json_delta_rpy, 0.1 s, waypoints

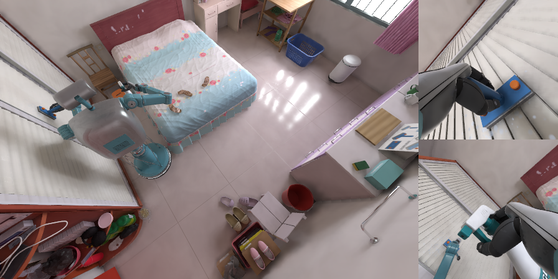R 430 -202 1009, 4 100 1, 100 -4 8, 33, tips 13 20 124, 19 74 125, 4 63 124. L 600 437 976, -6 100 0, -100 -6 0, 21, tips 17 -26 124, 22 -62 125, 5 -62 125. Base. Camera -921 -380 2123, 36 -19 -91, -54 -84 -4

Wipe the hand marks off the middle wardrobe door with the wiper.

{"right": {"position": {"x": -0.1, "y": 0.9, "z": 2.1}, "rotation": {"roll": -0.4, "pitch": -0.3, "yaw": 0.0}, "grip": 0.19, "thumb": {"thumb_x": 2.3, "thumb_y": 7.9, "thumb_z": -0.9}, "index": {"index_x": 0.6, "index_y": -5.2, "index_z": -0.5}, "middle": {"middle_x": 0.3, "middle_y": -2.2, "middle_z": -0.8}}, "left": {"position": {"x": 55.3, "y": 11.8, "z": -10.0}, "rotation": {"roll": -0.3, "pitch": 0.0, "yaw": -1.0}, "grip": 0.07, "thumb": {"thumb_x": 3.3, "thumb_y": -34.2, "thumb_z": -13.1}, "index": {"index_x": -1.5, "index_y": 16.8, "index_z": -6.9}, "middle": {"middle_x": 0.2, "middle_y": 11.3, "middle_z": -4.3}}, "base": {"forward": 0.0, "left": -0.1, "turn_left": 0.0}}
